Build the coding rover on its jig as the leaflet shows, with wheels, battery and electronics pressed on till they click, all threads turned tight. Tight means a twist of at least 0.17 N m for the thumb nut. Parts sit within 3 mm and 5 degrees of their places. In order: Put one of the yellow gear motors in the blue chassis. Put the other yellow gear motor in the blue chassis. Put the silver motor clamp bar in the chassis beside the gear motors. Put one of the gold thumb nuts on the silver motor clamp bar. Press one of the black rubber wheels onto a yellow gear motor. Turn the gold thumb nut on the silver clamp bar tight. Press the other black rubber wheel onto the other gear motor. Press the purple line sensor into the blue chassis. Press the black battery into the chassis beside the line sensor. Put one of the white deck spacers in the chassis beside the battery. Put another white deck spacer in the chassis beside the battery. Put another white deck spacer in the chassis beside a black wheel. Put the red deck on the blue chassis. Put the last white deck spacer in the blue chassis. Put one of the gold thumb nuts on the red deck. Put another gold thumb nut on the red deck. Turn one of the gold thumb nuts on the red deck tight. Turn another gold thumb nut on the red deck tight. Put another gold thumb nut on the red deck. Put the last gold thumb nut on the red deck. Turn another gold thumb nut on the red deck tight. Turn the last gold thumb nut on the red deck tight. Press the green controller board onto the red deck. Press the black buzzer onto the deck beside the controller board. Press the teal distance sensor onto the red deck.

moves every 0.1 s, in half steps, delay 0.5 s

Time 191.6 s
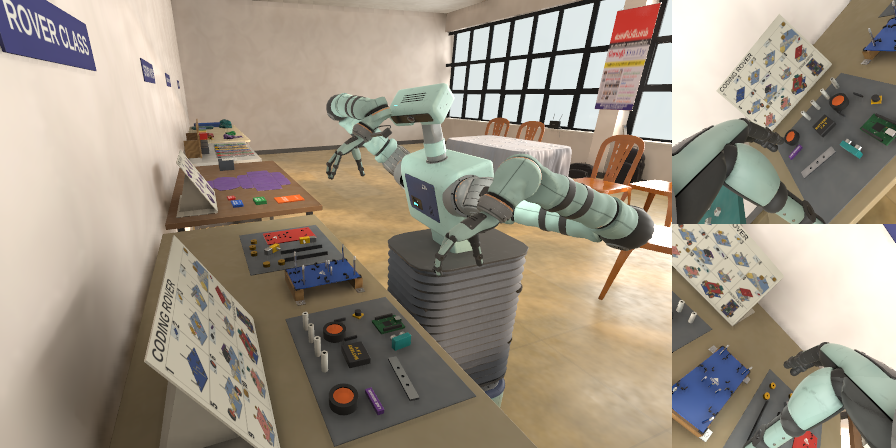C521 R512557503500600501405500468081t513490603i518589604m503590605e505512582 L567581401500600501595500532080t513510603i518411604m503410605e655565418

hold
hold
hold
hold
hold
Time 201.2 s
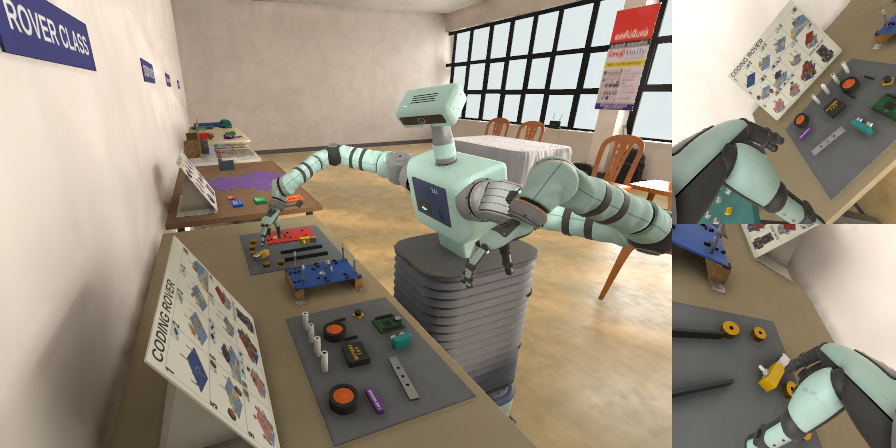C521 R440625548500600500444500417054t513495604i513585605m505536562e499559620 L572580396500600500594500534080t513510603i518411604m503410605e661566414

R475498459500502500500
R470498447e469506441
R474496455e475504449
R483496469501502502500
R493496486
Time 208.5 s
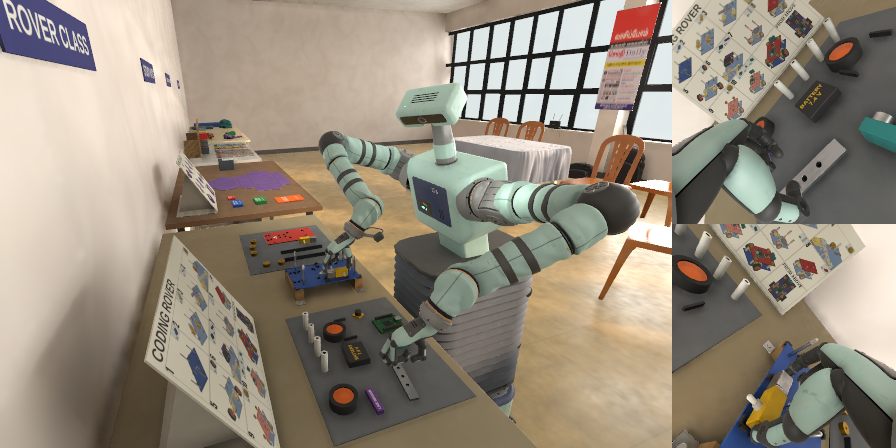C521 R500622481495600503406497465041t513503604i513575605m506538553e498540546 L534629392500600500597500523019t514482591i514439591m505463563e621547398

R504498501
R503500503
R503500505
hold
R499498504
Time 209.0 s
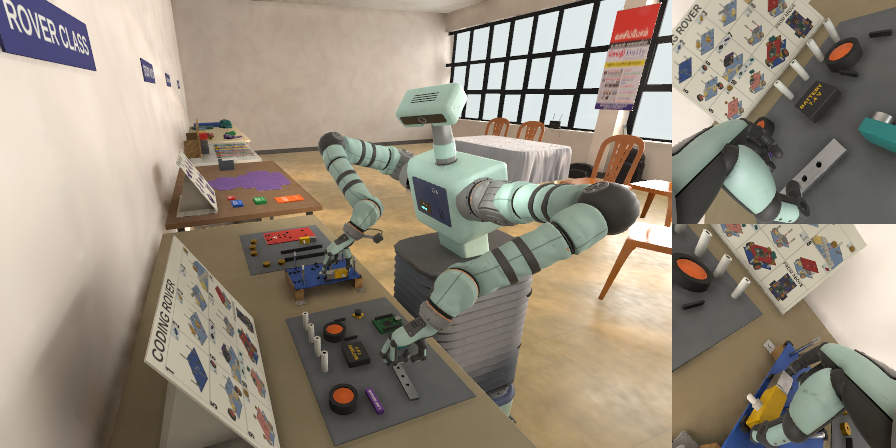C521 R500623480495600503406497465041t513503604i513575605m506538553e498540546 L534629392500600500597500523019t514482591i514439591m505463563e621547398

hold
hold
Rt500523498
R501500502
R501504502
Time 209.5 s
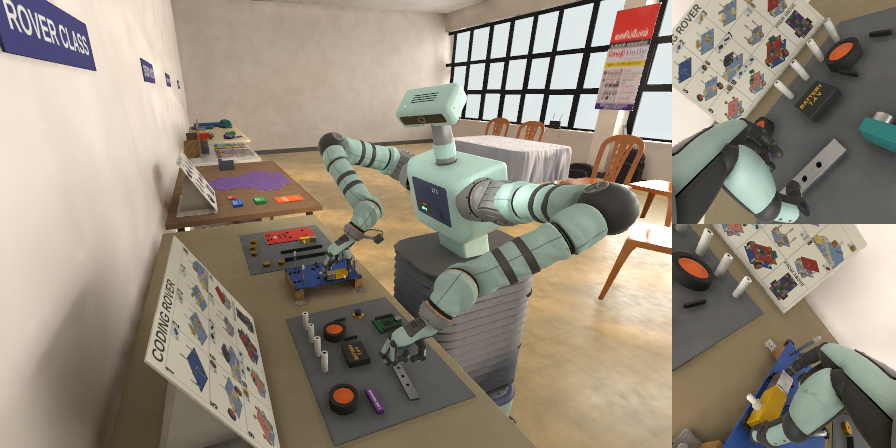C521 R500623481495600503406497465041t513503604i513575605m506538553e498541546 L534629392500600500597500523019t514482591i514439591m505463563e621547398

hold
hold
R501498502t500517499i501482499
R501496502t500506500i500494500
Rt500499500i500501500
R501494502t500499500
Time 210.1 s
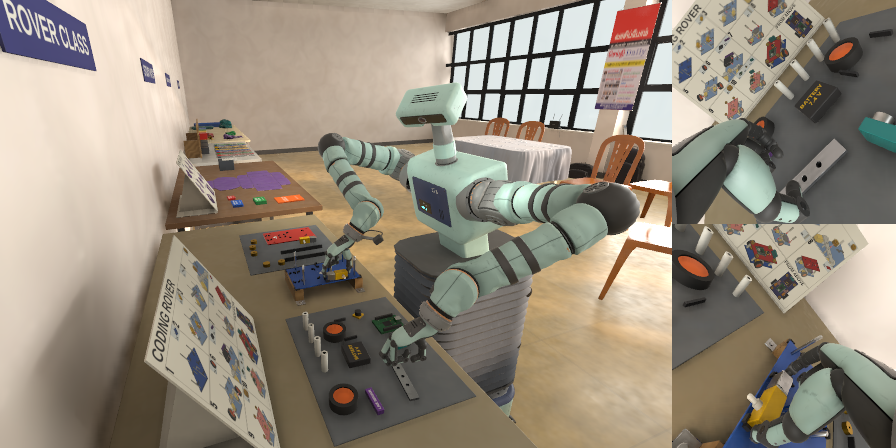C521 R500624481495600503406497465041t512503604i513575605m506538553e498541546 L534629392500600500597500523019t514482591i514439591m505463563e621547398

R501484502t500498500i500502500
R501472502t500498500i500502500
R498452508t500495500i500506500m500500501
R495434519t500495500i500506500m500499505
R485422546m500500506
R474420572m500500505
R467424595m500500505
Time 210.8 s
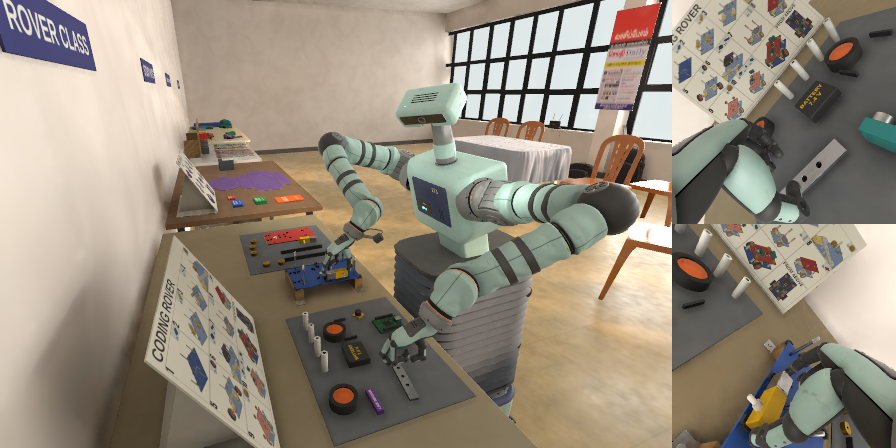C521 R500621481495600503406497465045t512500604i513577605m506538553e498539546 L534629392500600500597500523019t514482591i514439591m505463563e621547398

R460430612
R457448617m500500503
R459470616
R461486610
R465498601
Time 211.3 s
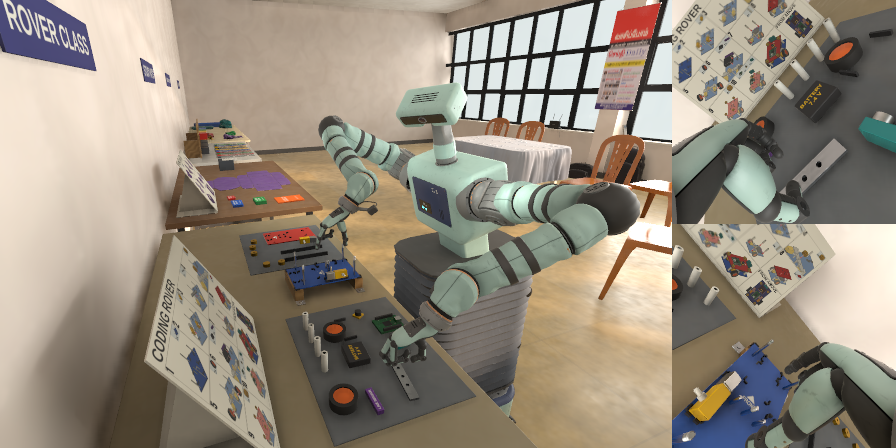C521 R494601495495600503406496465053t512495604i512583605m506537559e498526567 L534629392500600500597500523019t514482591i514439591m505463563e621547398

R476508574
R485512546
R492506523
R498500508
hold
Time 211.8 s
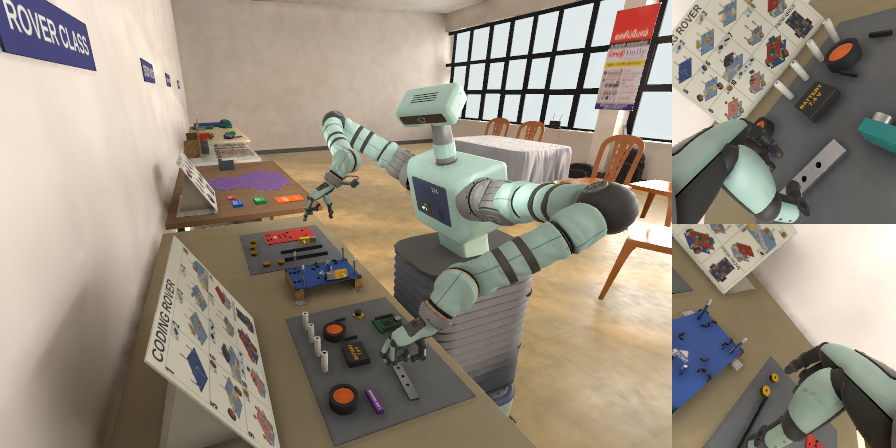C521 R484594525495600502406496465053t512495604i512583605m506537562e501528604 L534629392500600500597500523019t514482591i514439591m505463563e621547398

hold
hold
hold
R500496498498498501500
R496494491495494503500e500496498
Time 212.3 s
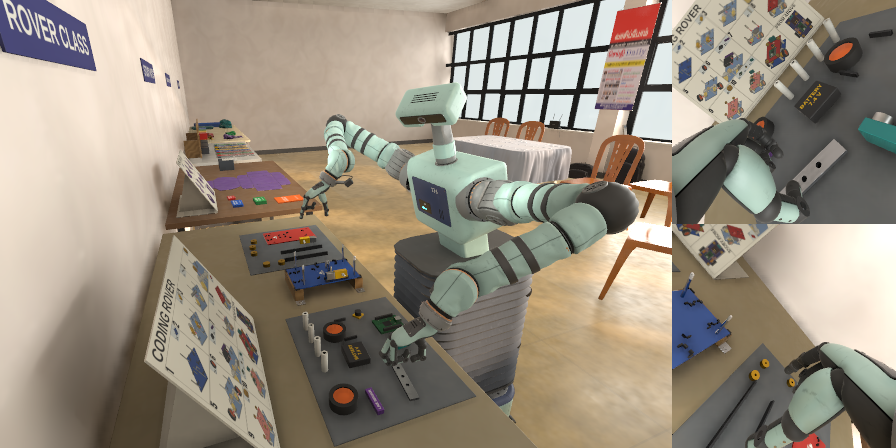C521 R481596532495600503406497465053t512495604i512583605m506537562e503531610 L534629392500600500597500523019t514482591i514439591m505463563e621547398

R492490484493490504500e499500496
R486486472488486505500e497502495
R482482463484478508500e499502498
R480474456482470514500e498504500
R479466450479464520500e498506501
R481460444478458523500e496508499
R483456442479450528500e496508499
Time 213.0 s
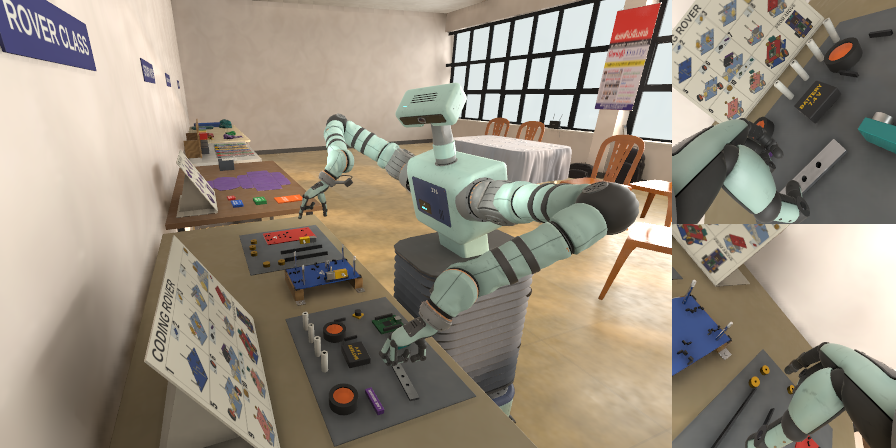C521 R479595528493600499408493460053t512495604i512583605m506537562e503530610 L534629392500600500597500523019t514482591i514439591m505463563e621548398

R487452443481444535500e496508501
R494450447484438541500e494510499
R505452454486430548500e495510503
R515460465491426553500e496508501
R524472479497422555500
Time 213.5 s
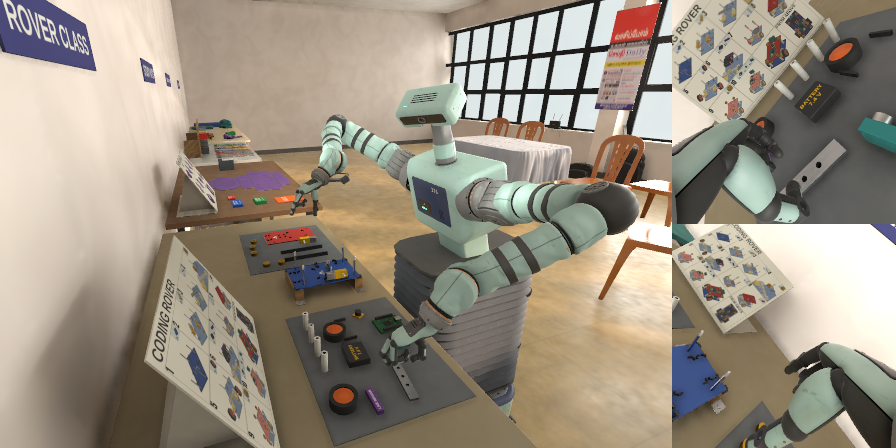C521 R473587513480595477429470436053t512495604i513583605m506537562e503531610 L534629392500600500597500523019t514482591i514439591m505463563e621548398

R530488495504420559500
R530506513510420560500
R529524532517418558500e494510499
R525540549524418553500e492514498
R514552569529422548500
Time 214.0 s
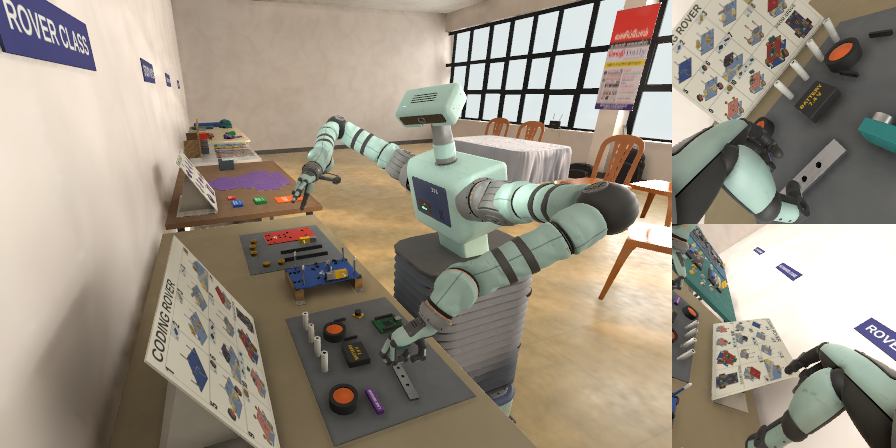C521 R473575499466579450499446416053t512495604i513583605m506537562e502532610 L534629392500600500597500523019t514482591i514439591m505463563e621547398

R504558585535426543500
R495556598539430534500e493508494
R486550608543436525500e490512491
R478544614547446518500e493508494
R476532614549456512500e494504492
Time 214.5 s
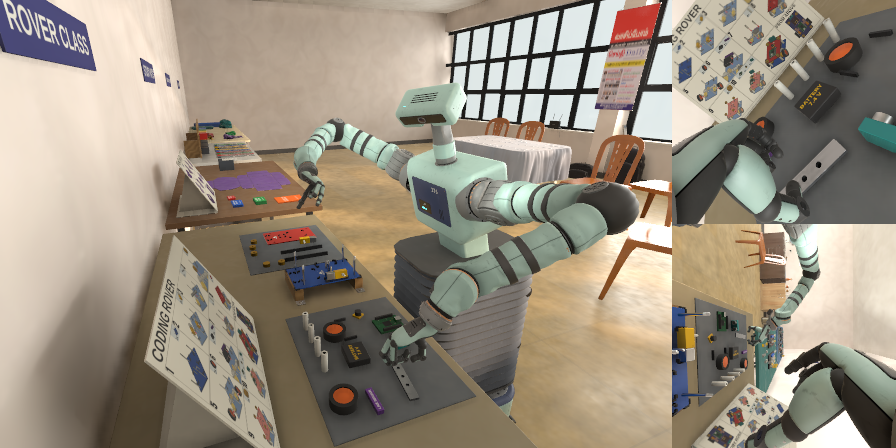C521 R481581506471571436580481443053t512495604i513583605m506537562e501535611 L534629392500600500597500523019t514482591i514439591m505463563e621548398

R477522610546464505500e494506492
R479510602543472500500t500501500e492508492
R482502590540480497500e492508492
R485494577536486494500e494502490
R490492566532492494500e492506490
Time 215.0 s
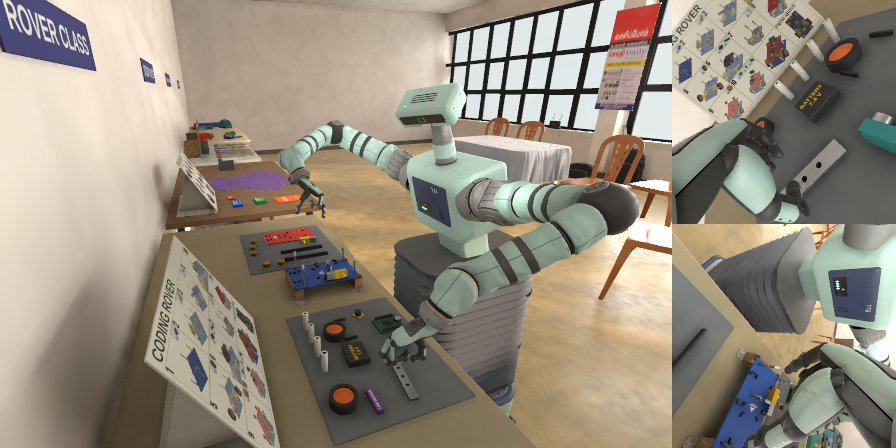C521 R478596535486587453599516500053t512495604i513583605m506537562e500537611 L534629392500600500597500523019t514482591i514439591m505463563e621547398

R493490554526496494500e496502493
R496490542520498495500e494504492
R497490530515500496500e496502493
R499494520511500497500e496502493
R502496511
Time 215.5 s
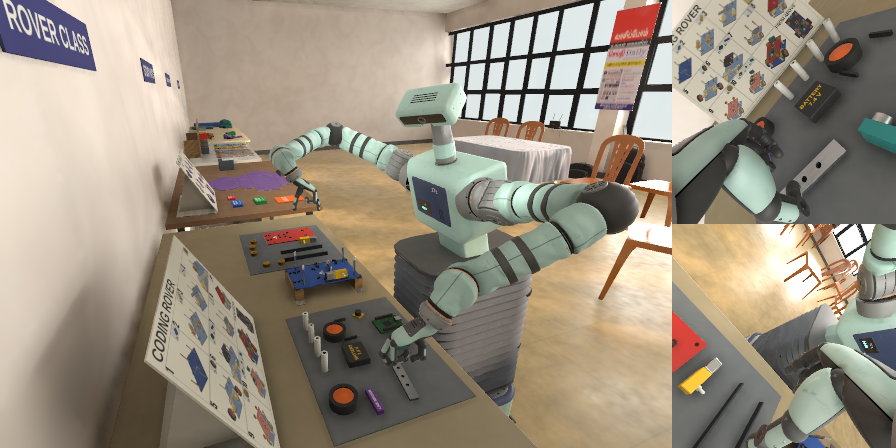C521 R473598560496599485596508526052t512496604i513583605m506537562e500538611 L534629393500600500597500523019t514482591i514439591m505463563e621548398

R501496504502500500500
hold
hold
hold
hold
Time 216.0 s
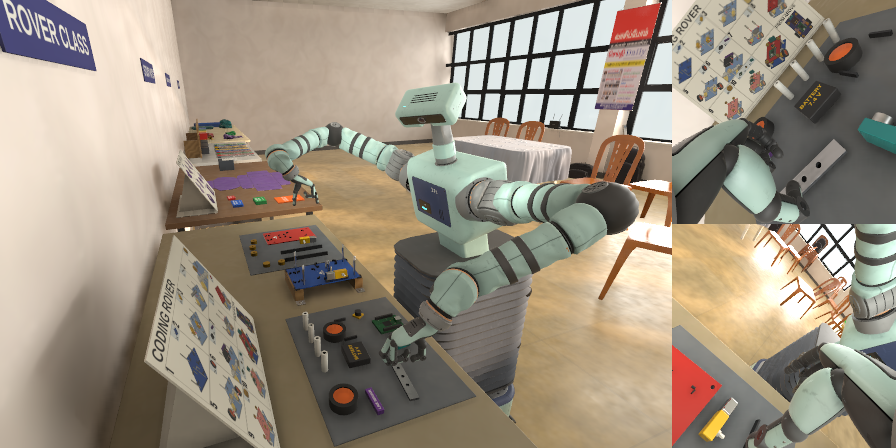C521 R471596570500600500596500527052t512496604i513583605m506537562e499538611 L534629393500600500597500523019t514482591i514439591m505463563e621547398

R504498501
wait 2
R502500500i500499500
R502508500t500498500i500501500
R502520500i500501500
R502540500
R502558500
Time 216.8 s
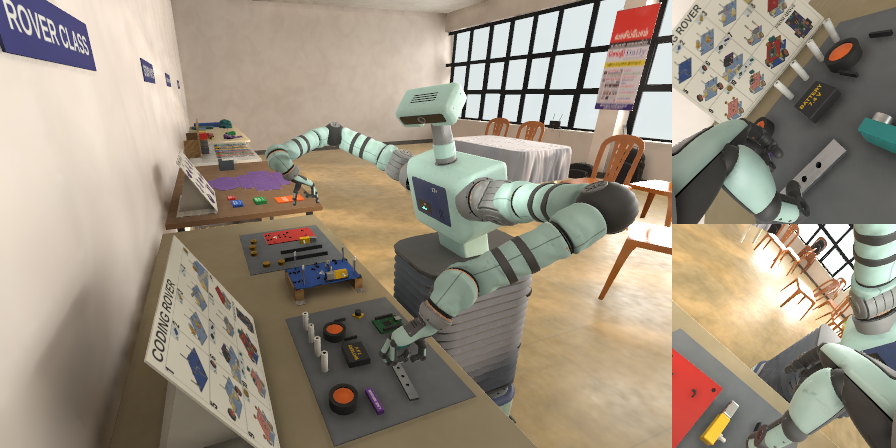C521 R472596570500600500596500527052t512496604i513583605m506537562e500538611 L534629392500600500597500523019t514482591i514439591m505463563e621547398

R501570502
R503574503
R504570501
R502562500
R501544502
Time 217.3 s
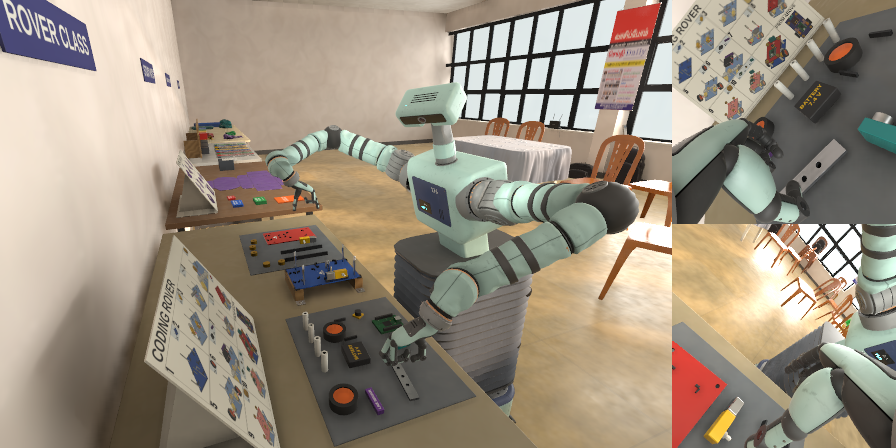C521 R472605569500600500596500527054t512494604i512584605m506537562e498543611 L534629392500600500597500523019t514482591i514439591m505463563e621547398

R501526502
R501512502
hold
hold
R502496500
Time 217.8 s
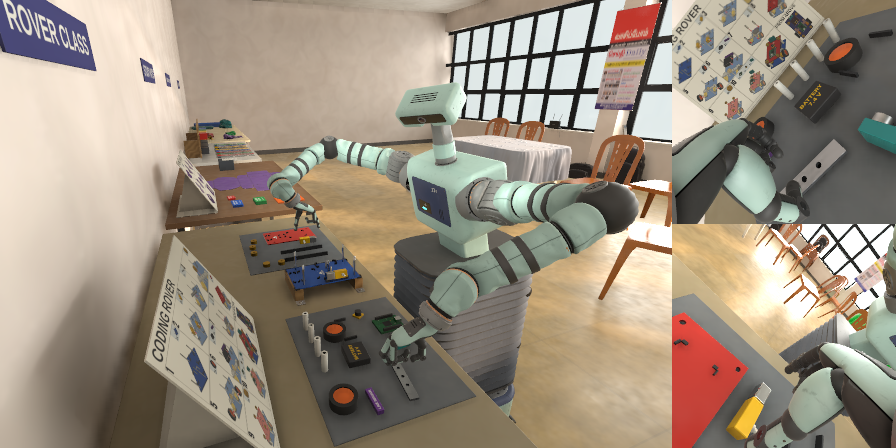C521 R472624570500600500596500527054t512494604i512584605m506537562e495552610 L534629392500600500597500523019t514482591i514439591m505463563e621547398

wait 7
R502504500 L502502500500502500500
R502512500498498500500 L502512499
R502522500 L500526498
R502528500 L500534500e457490500
R502524500 L501528502
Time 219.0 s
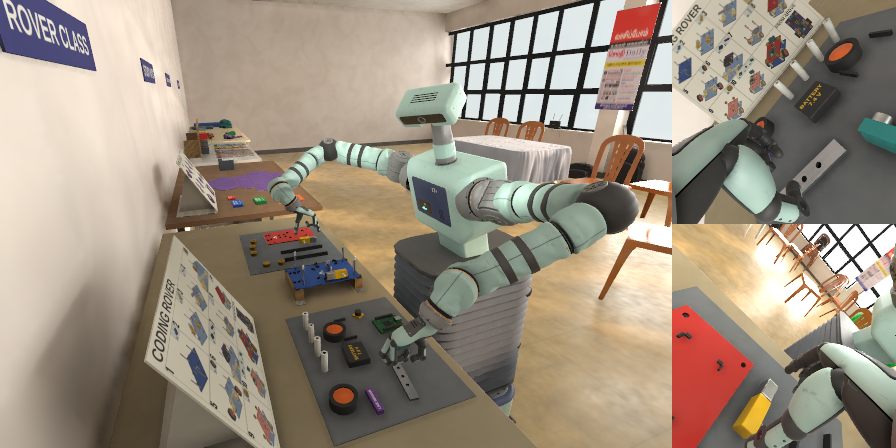C521 R472625570500600500596500527054t512494604i512584605m506537562e494553609 L534629392500600500597500523019t514482591i514439591m505463563e621547398

R502514500t500504500i500496500 L501518502
R502504500t500506500i500494500 L503508503
Rt500506500 L504504501t500497500i500502500
Rt500506500i500495500 Lt501495500i501505500
Rt500506500i500494500 Li500504501
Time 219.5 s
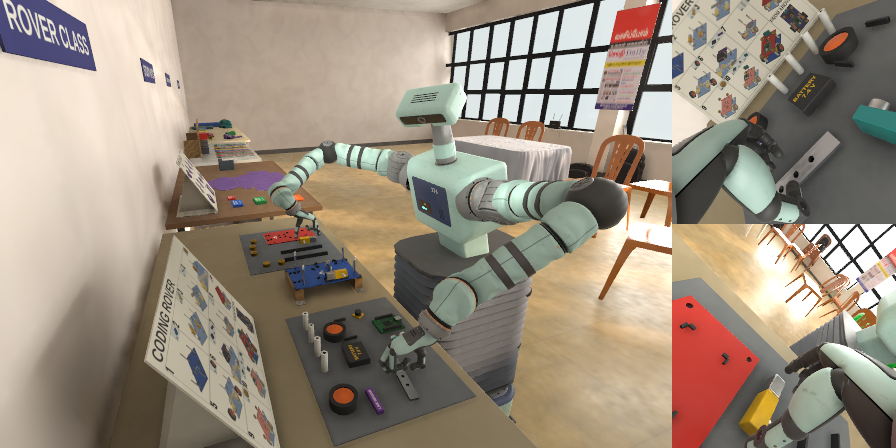C521 R472631569500600499596500528054t512494604i512584605m506537562e493557609 L534636392500600500597500522019t514482591i514439591m505463563e614546398

Rt500506500i500494500 Li500504501
Rt500504501i500497501 Li500504501
Rt501509501i501492501m500500499 Li500505500
Rt501514500i501486500m500500497 Lt500498500i501505500
Rt501515500i501485500 Lt500497500i501505500
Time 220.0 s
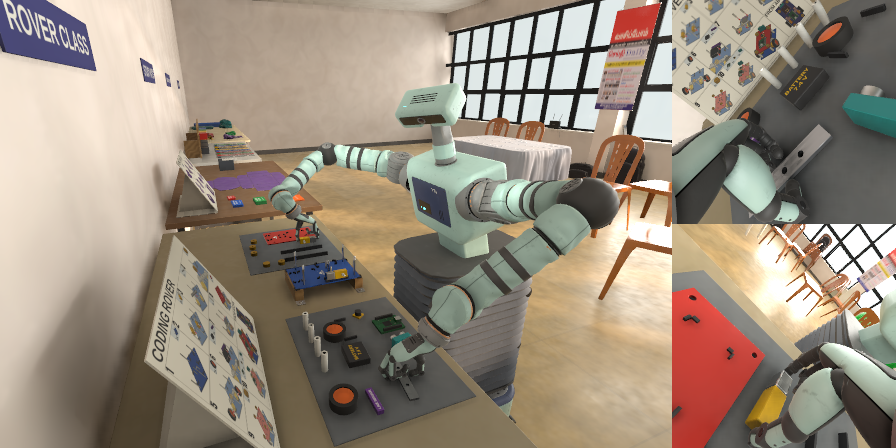C521 R472633569500600499596500528044t512501604i513577605m506537562e493557608 L534639392500600500597500522015t514480591i514441591m505463563e612545398

Rm500500497 Lt500497500i500505500
Rm500500497 Lt500501500i499500500
Lt500499499i500502499m500500499
Rm500500497 Lt500495498i501505498m500500497
Lt500493497i501507497
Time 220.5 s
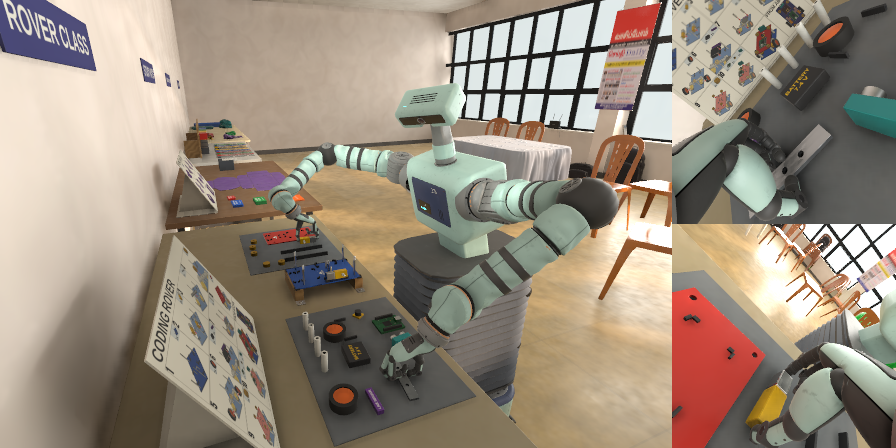C521 R472633569500600499596500528041t513503605i513575605m506537560e493557608 L534639392500600500597500522010t515477591i515446591m505463562e612545398

Lm500500497
R502496500m500500498 Lt501493497i501507497m500500497
R502484500
R502468500500498500500 Lm500500497
R504444493500488500500m500501498
R509424482500472500500
R516412461500446500500 L504494501m500500498
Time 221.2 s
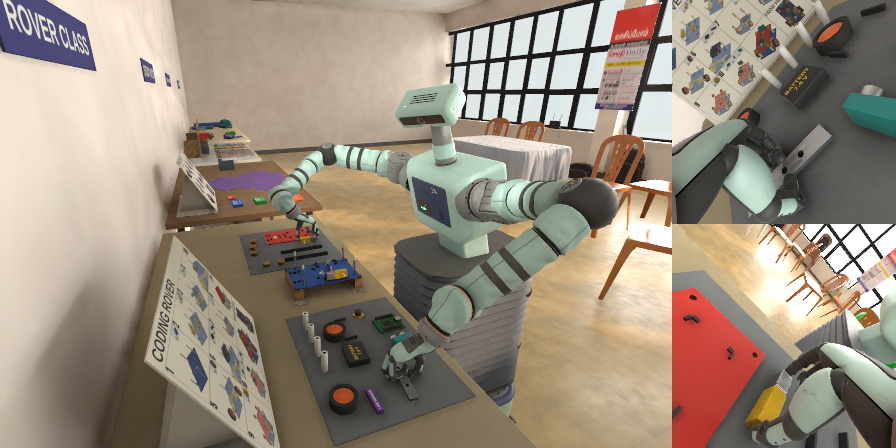C521 R472633569500600499596500528041t513503605i513575605m506537555e493557608 L534639392500600500597500522008t514476590i515447591m505463559e612546398

R520410443500420500500 L504492501
R522422433502406500500e499426421 L502492500
R524436428502398500500 L502490500m500499498
R524460428500396500500 L502482500
R523484430500396498500 L501472502
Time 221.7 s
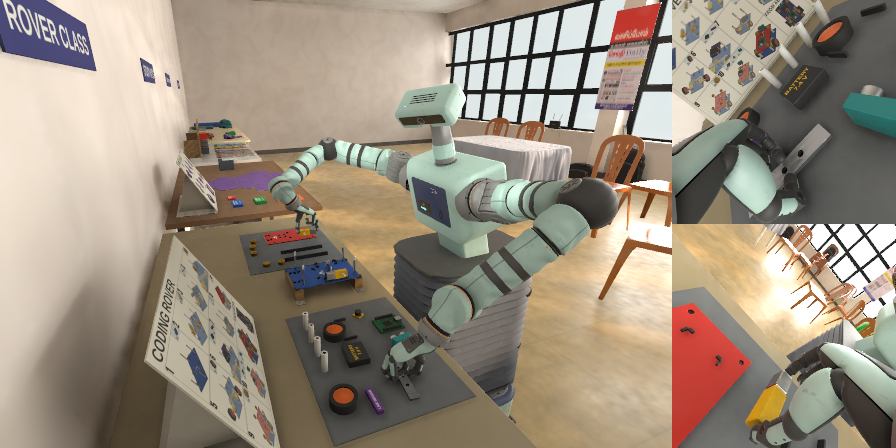C521 R473619566500600499590500543041t513503605i513575605m506538553e494547605 L534639392500600500597500522008t515475590i515447591m505463556e612546398

R523494430500396498500 L498452510
R523496430498398500500 L492434523500498500500
R525496430498398500500 L481424551
R525498430498396500500 L471422577500498500500
R523498430498396500500 L464436596
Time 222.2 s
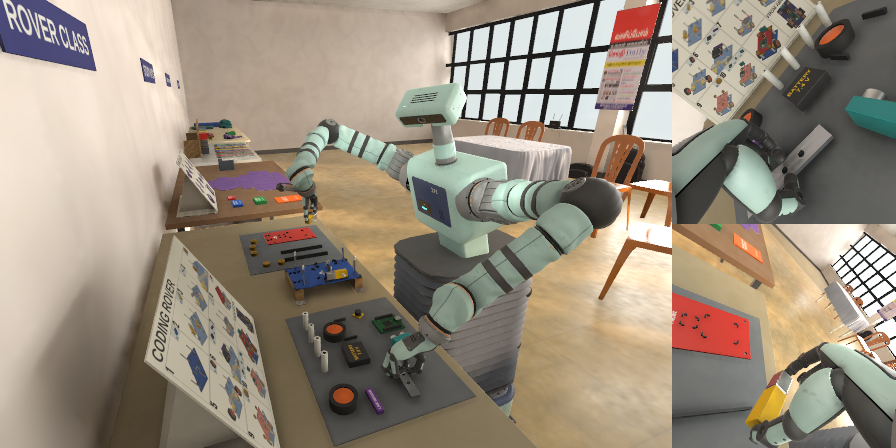C521 R478603546500600500517500599041t513503605i513575605m506538552e495530585 L534636392500600500597500523008t515475590i515447591m505462553e615545398

R521498429496396499500 L457454609500496500500
R521498429496396499500 L457474609500496500500
R521498431496400499500 L462490598500496500500
R521506439498412500500 L474504572
R518518451498428500500 L485510546
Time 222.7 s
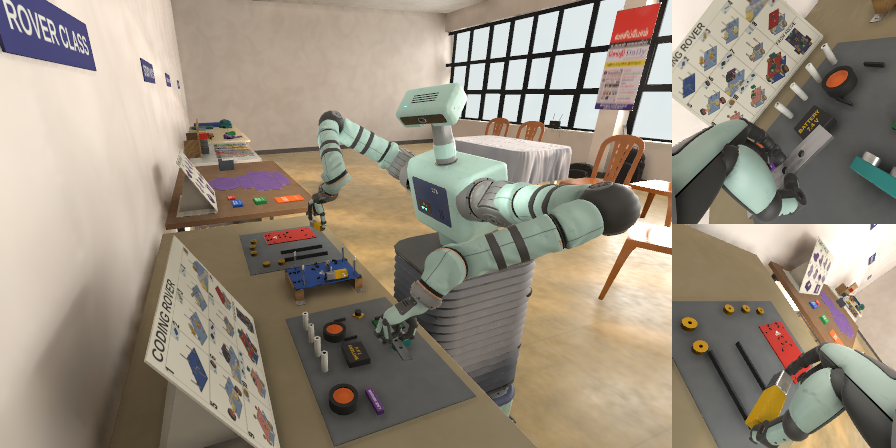C521 R485603526500600501426499567041t513503605i513575605m506538552e498524574 L529618405500600500597500524008t515475590i515447591m505462553e618545398

R511540470497456497500 L495506519
R503556488497480497500 L501498506
R500550498
R501534502
R501514502
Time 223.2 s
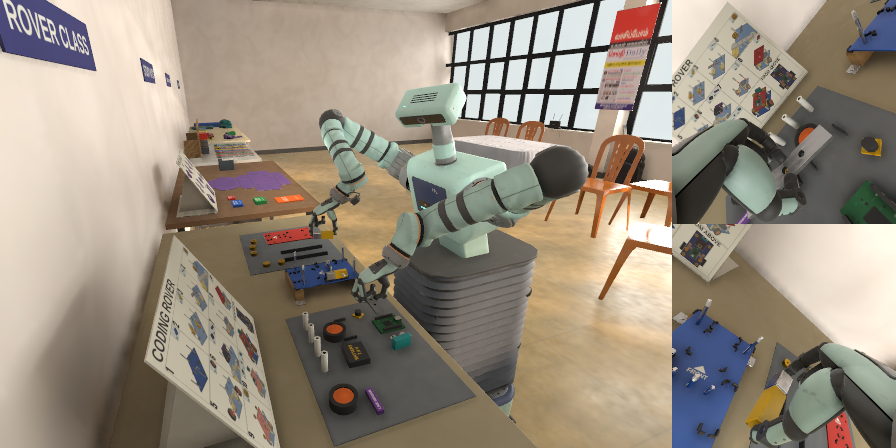C521 R491604507499600502402500480041t513503605i513575605m506538552e497526575 L519615429500600499596500527008t515475590i515447591m505462553e596531405

hold
hold
hold
R500498502
R499498504 L500498500
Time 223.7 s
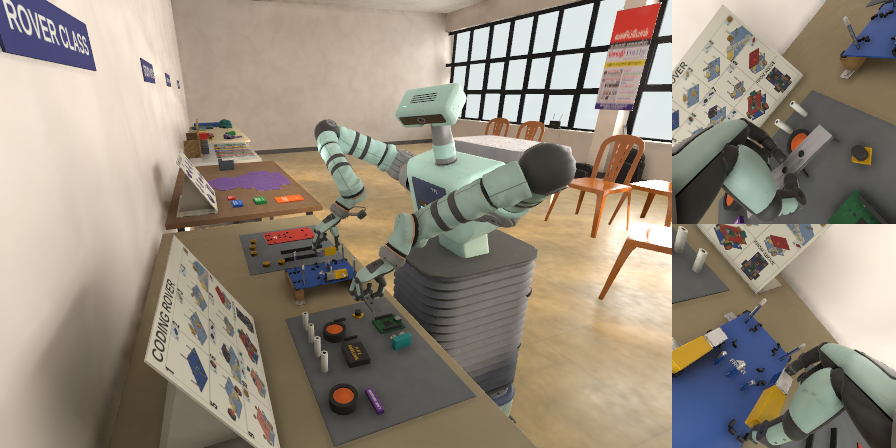C521 R492616504500600501406501466041t513503605i513575605m506538552e494533572 L519616431500600500596500527008t515475590i515447591m505462553e596531406

R499498504
hold
hold
R504512501503498505500t501517499i501483499
R506528499506496510500t501521499i501479499
R504522499504498507500t501522498
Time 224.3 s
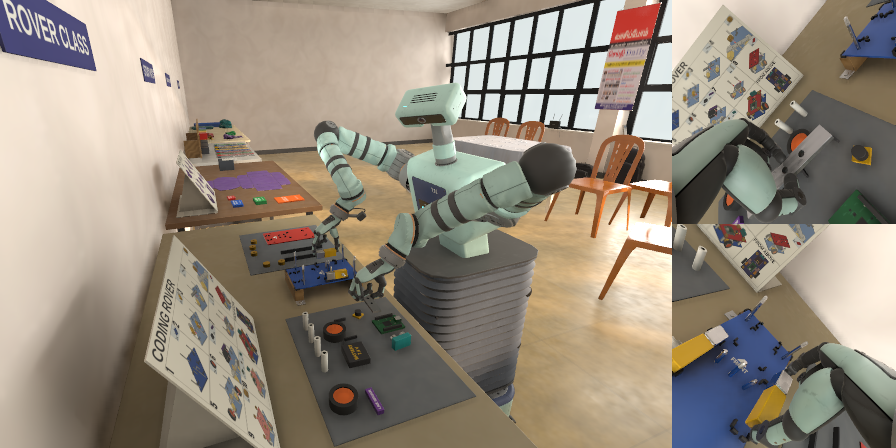C521 R491617504501600500406501466041t513503605i513575605m506538552e493533573 L518616430500600500596500527008t515475590i515447591m505462553e596531406

R500510502
R497504503
R497502503
hold
R500498502
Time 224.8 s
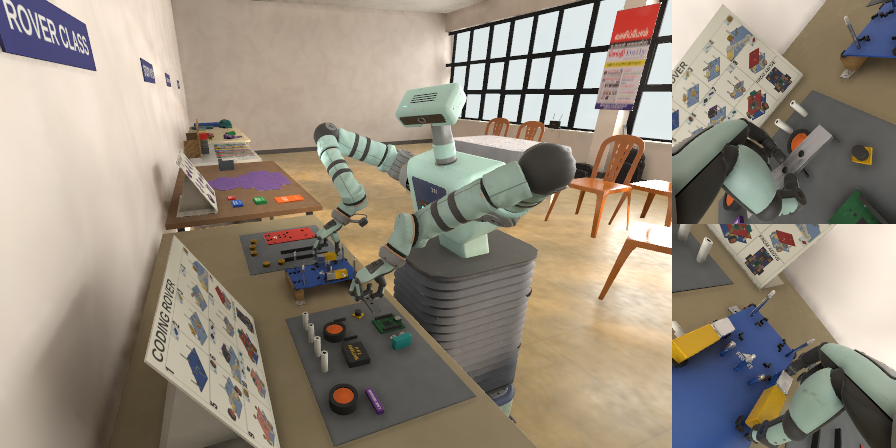C521 R492621503496600503407497464041t513503605i513575606m506538552e493535568 L518616430500600500596500527008t515475590i515447591m505462553e595531406

R502498500
R502500500
R504500501
R505500503
R503500505
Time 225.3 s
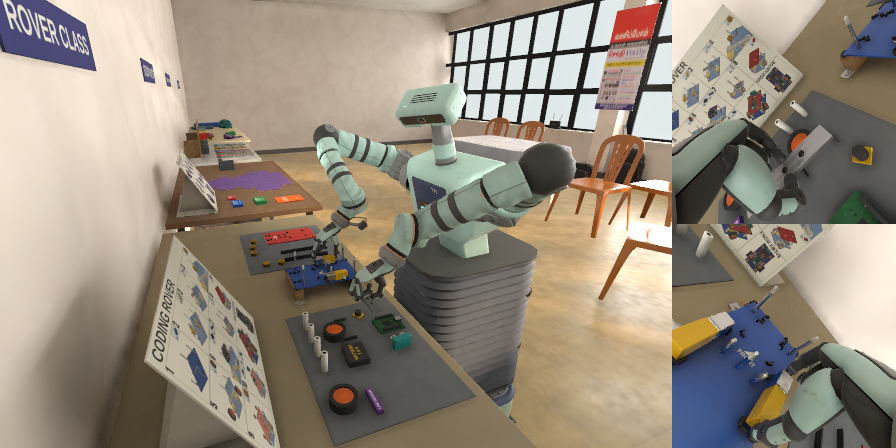C521 R491622504496600503407497464041t513504604i512576606m506538552e493536568 L518616430500600500596500527008t515475590i515447591m505462553e596531406

R501500504
R499502504
hold
hold
R500502502
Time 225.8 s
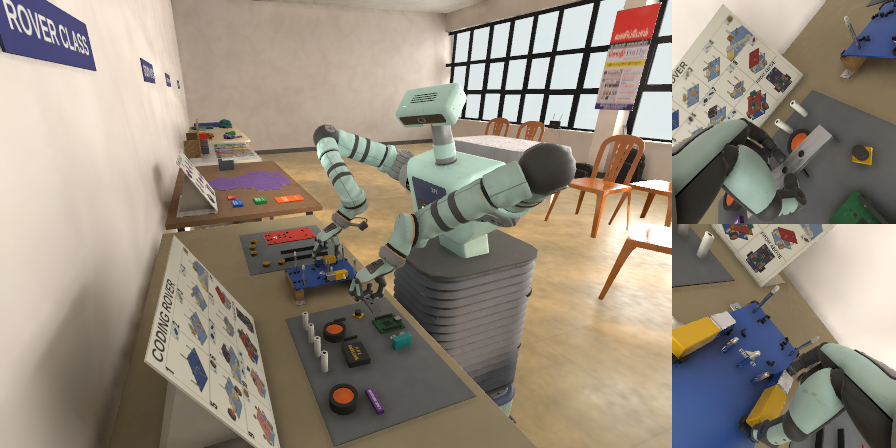C521 R491622504496600503407497464041t512504604i512576605m506538552e493536568 L519616430500600500596500527008t515475590i515447591m505462553e595531406

R500504502
R500506502
R500506502
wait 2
R499500504
R501496504500498498500
R501498502500494498500
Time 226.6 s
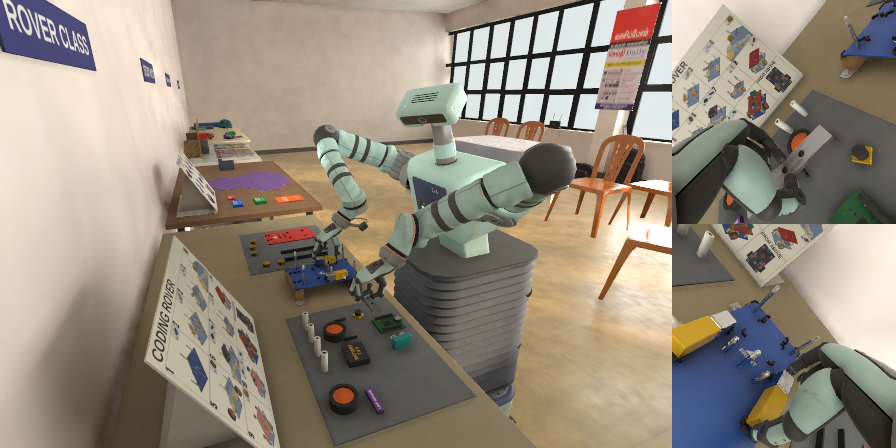C521 R491623504495600503407497464041t512504604i512576605m506538552e493537567 L519616430500600500596500527008t515475590i515447591m505462553e595531406

R502500500500490500500
R504498501500498500500
R503500503500510498500
R503500503500514498500t499521499i502478499
R503500503500512500500
R501500502500502500500
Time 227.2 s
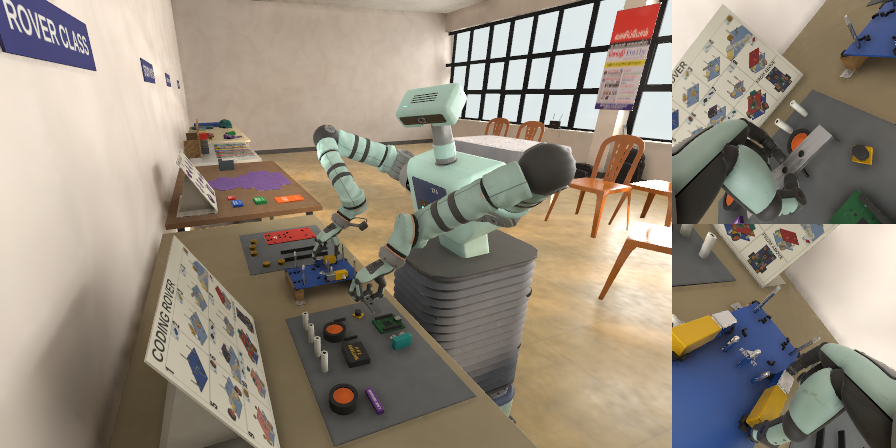C521 R491623504495600503408497461041t513504604i512576605m506538552e493536568 L518616430500600500596500527008t515475590i515447591m505462553e595531406

R501498504500492500500
R501498504500486500500
R501498504500488500500
R501498504500498500500
R499498504500508500500
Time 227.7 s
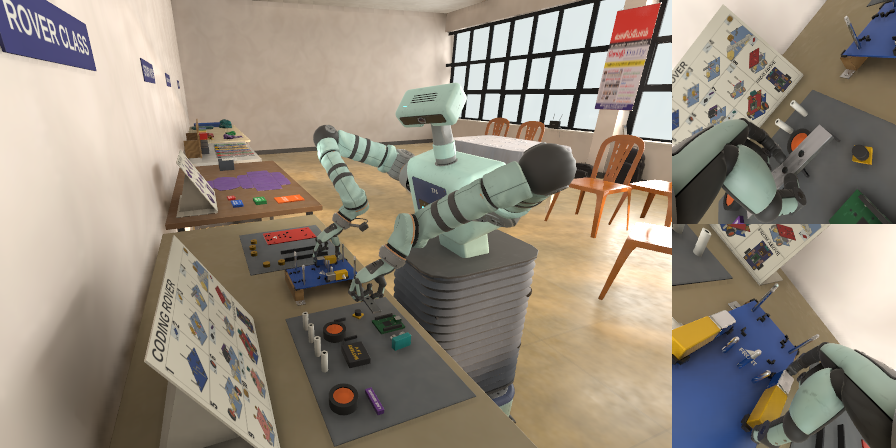C521 R492623504496600503405497468041t511503605i512575606m506538552e493536566 L518616430500600500596500527008t515475590i515447591m505462553e595531406

R500498502500514500500
R500498500500512500500
R500498500500502500500
R501498502500492500500 L501496502
R501498502500492500500
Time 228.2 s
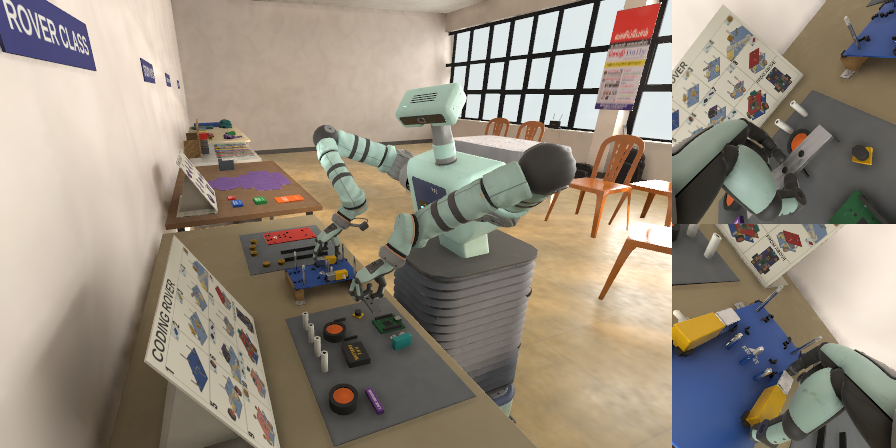C521 R492623504496600503407497462041t513504605i512575606m506538552e493536568 L519616430500600500596500527008t515475590i515447591m505462553e596531406

R501500502
hold
hold
Rt501516499i501484499 L501486502
R501498502t500505500i500494500 L501472502t499494498
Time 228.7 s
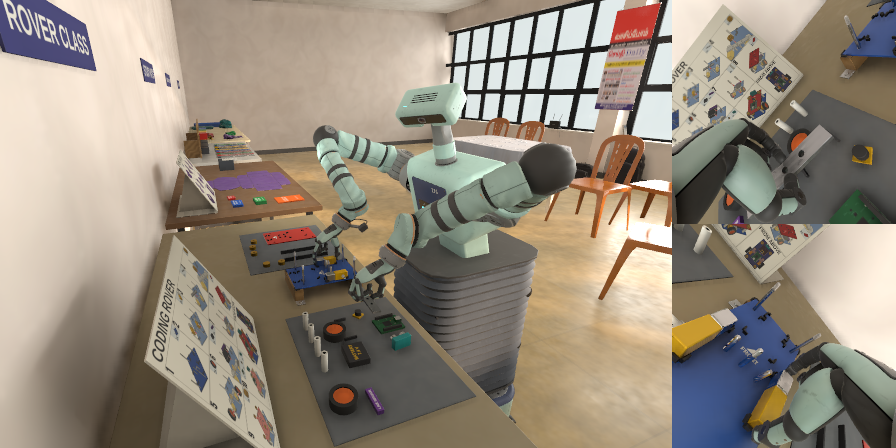C521 R491624504496600504406497465041t511504605i513575606m506538552e493537567 L518616430500600500596500527008t515475590i515447591m505462553e596531406

R501496502t500499500i500501500 L501454502
Rt500499500i500501500 L501438502
R501494502t500498500i500502500 L501430502
R501492502t500498500i500502500 L501432502i501506498
R501484502t500495500i500505500m500499502 L501448502
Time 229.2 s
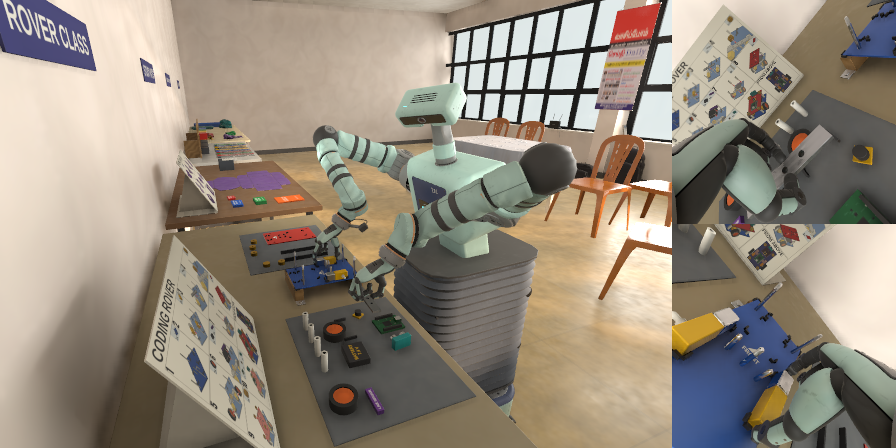C521 R491624504496600504407498464041t512503605i512575605m506538552e493537567 L519615430500600500596500527008t515475590i515447591m505462553e597531406

R501472504m500499505 L501466502
R498450510t501497500m500498506
R492430523i501501500m500499506 L501494502
R483418553t501499500m500500505
R472414582
